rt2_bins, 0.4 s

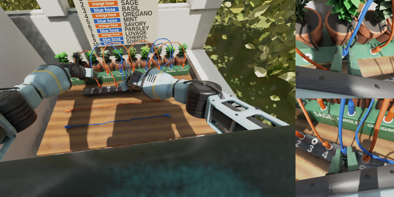R 654 66 54, 61 38 -70, 53 -85 0, 13. L 747 261 84, 69 -20 -70, -29 -96 0, 13. Base. Camera 102 -10 620, 60 -7 -80, -12 -99 0

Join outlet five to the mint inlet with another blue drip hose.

0 128 128 123 128 128 128 255 128 128 124 128 128 128 255 128 128 128
